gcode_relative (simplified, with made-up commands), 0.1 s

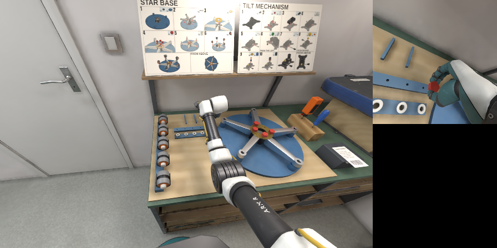R 699 -312 80, 0 0 -100, 93 -38 0, 19, tips 15 31 124, 23 64 125, 6 66 125, -9 40 60, -20 39 55. Base. Head -13 35. Camera 141 -22 607, 72 -18 -67, -22 -98 3

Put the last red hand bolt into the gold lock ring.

G91 G1 X-16.4 Y-12.1 Z7.8 A0.0 B-0.1 C2.2 S4.6
M100 (thumb) -0.5 -2.7 1.6
M100 (index) 0.1 1.9 1.0
M100 (middle) 0.2 1.5 1.0
